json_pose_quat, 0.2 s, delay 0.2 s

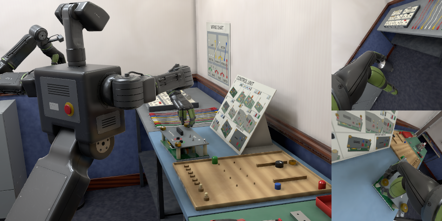R 539 -84 84, 0 -1 -100, -26 -97 1, 33, tips 15 23 124, 23 71 125, 6 71 125, -10 42 63, -22 40 57. L 300 501 321, -1 0 -100, -94 -35 1, 96, tips 15 12 123, 21 -106 124, 4 -106 125, -13 -107 122, -28 -104 102. Base. Camera -821 -1066 579, 75 61 -25, 62 -78 -5
{"right": {"position": [0.539, -0.084, 0.084], "rotation": [0.004, 0.992, -0.129, 0.001], "gripper": 0.033, "thumb": [0.015, 0.023, 0.124], "index": [0.023, 0.071, 0.125], "middle": [0.006, 0.071, 0.125], "ring": [-0.010, 0.042, 0.063], "little": [-0.022, 0.040, 0.057]}, "left": {"position": [0.300, 0.501, 0.321], "rotation": [0.003, 0.820, -0.572, -0.002], "gripper": 0.096, "thumb": [0.015, 0.012, 0.123], "index": [0.021, -0.106, 0.124], "middle": [0.004, -0.106, 0.125], "ring": [-0.013, -0.107, 0.122], "little": [-0.028, -0.104, 0.102]}, "base": [0.000, 0.000, 0.000]}

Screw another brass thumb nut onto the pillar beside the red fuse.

{"right": {"position": [0.539, -0.086, 0.084], "rotation": [0.004, 0.980, 0.200, 0.001], "middle": [0.006, 0.072, 0.125], "ring": [-0.010, 0.040, 0.065], "little": [-0.021, 0.040, 0.059]}, "left": {"rotation": [0.003, 0.820, -0.572, -0.001]}}
